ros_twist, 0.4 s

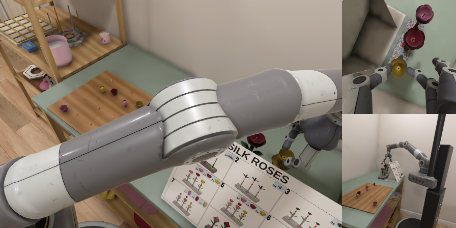R 743 -84 203, -15 15 -98, 65 76 2, 36, tips 0 -31 175, 30 94 177, 0 28 178, -30 94 176. Camera 268 -271 764, 31 60 -74, 91 -42 3

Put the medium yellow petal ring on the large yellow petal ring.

twist: {linear: {x: -0.001, y: -0.001, z: -0.036}, angular: {x: 0.00, y: 0.00, z: 0.00}}
gripper: {position: 0.022}
thumb: {thumb_x: 0.000, thumb_y: 0.000, thumb_z: 0.000}
index: {index_x: 0.000, index_y: 0.000, index_z: 0.000}
middle: {middle_x: 0.000, middle_y: 0.000, middle_z: 0.000}
ring: {ring_x: 0.000, ring_y: 0.000, ring_z: 0.000}
